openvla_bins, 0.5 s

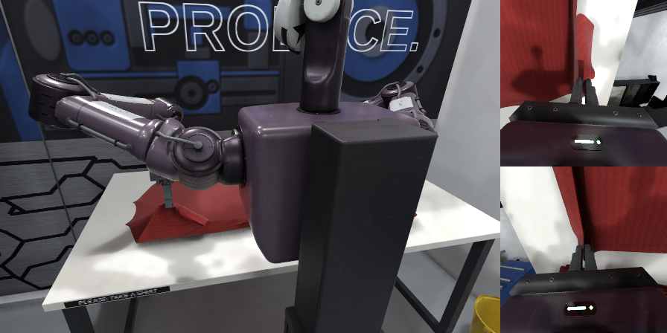R 231 139 1028, 5 99 15, -20 -14 97, 4. L -253 115 854, 5 99 16, 20 14 -97, 5. Base. Camera 1400, 1 -91 -41

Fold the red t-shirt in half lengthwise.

125 119 140 114 129 127 0 118 103 165 114 130 126 16 128 128 128
